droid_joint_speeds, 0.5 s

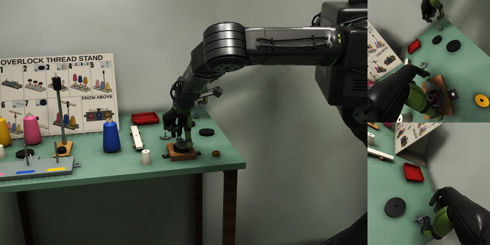R joints 35 61 -46 108 30 -65 60, 517 -344 863, 9 -2 -100, 96 -25 9, 17, tips 17 25 107, 18 70 108, 6 44 74, -10 40 66, -22 39 60. L joints 94 19 -123 88 85 -22 16, 505 -12 847, -2 0 -100, -52 85 1, 96, tips 15 10 124, 23 -99 126, 7 -103 125, -10 -40 66, -21 -39 60. Torso joints 427. Base. Camera 285 1137 1332, 17 -92 -34, -98 -18 -1

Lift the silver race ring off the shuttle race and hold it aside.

[0.00, 0.00, 0.00, 0.00, 0.00, 0.00, 0.00, 0.82, 0.000, 0.000, 0.000, 0.000, 0.000, 0.000, 0.000, 0.000, 0.000, 0.000, 0.000, 0.000, 0.000, 0.000, 0.000, -0.03, -0.03, -0.06, -0.04, -0.02, 0.06, 0.01, 0.00, 0.000, 0.000, 0.000, 0.000, 0.000, 0.000, 0.000, 0.000, 0.000, 0.000, 0.000, 0.000, 0.000, 0.000, 0.000, -0.002, 0.000, 0.000, 0.000]
